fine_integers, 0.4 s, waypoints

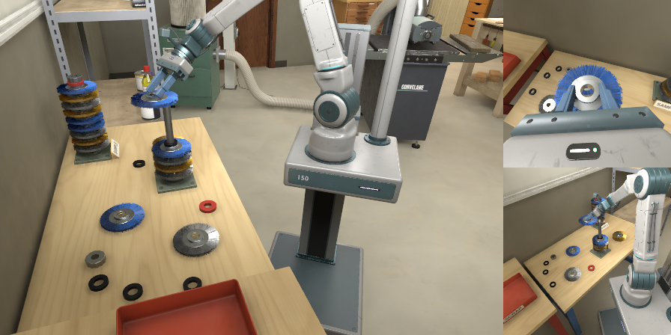R 209 -525 377, 66 -40 -63, -52 -85 0, 44. Base. Camera 1102 27 730, -82 -23 -52, -28 96 1
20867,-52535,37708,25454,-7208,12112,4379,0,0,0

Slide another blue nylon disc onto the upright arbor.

12958,-53981,37708,25646,-7017,12032,3391,9,-1,-2
